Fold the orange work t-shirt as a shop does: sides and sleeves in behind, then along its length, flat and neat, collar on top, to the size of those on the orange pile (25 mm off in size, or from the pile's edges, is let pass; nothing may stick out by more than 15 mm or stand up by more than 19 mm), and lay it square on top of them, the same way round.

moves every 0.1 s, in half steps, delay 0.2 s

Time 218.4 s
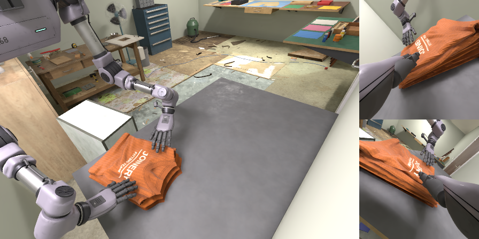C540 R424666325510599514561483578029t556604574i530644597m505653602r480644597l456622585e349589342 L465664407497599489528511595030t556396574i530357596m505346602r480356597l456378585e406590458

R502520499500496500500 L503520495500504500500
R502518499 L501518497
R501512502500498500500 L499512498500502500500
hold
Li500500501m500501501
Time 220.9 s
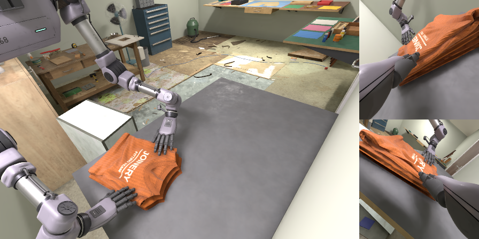C540 R423671320510598515558482580030t556604574i530644597m505654602r480645598l456622585e354587336 L468669407497599489531511594030t556396574i530357597m505346601r480355597l456378585e412589455

hold
hold
hold
Lm500503504
hold
hold
hold
Lm500503503
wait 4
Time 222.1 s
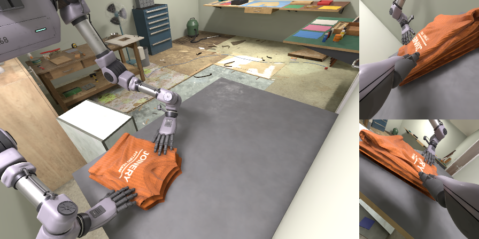C540 R423671320510598515558482580029t556604574i530644597m505653602r480645598l456622585e354587336 L468669407497599489531511594030t556396574i530357597m505347602r480355597l456378585e412589455

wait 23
Lm500504503
hold
hold
hold
Lm500503504
R500498500m500497504 L500498500m500504505
R500488500500500500500 L500490500500498500500m500503504
R498482501502500499500 L500484500498498501500
R499478503m500498502 L500482500m500501502
